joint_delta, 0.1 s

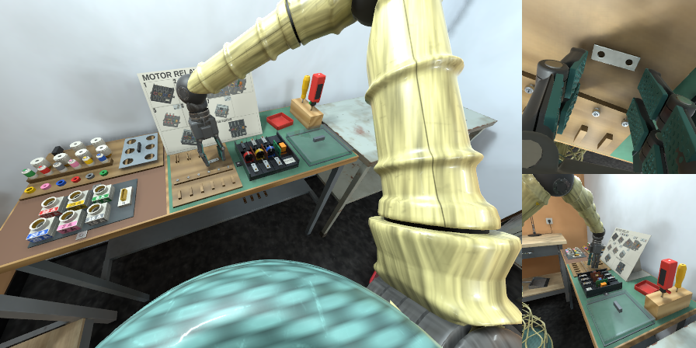R joints 129 13 51 101 -42 -70 43, 641 49 41, -23 -7 -97, 29 -96 0, 50. Torso joints 435. Camera 127 -18 482, 66 -15 -74, -22 -98 0

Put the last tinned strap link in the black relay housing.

R497499497502497507499500
